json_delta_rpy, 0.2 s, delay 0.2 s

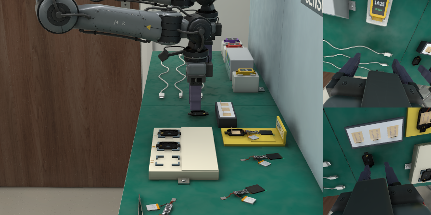R 410 -128 47, -1 0 -100, 3 -100 0, 43. L 451 104 109, 0 0 -100, 0 -100 0, 94. Base. Camera 366 -1435 521, -3 94 -35, 100 3 -1

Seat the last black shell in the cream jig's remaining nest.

{"right": {"position": {"x": 1.0, "y": 1.4, "z": -3.9}}}
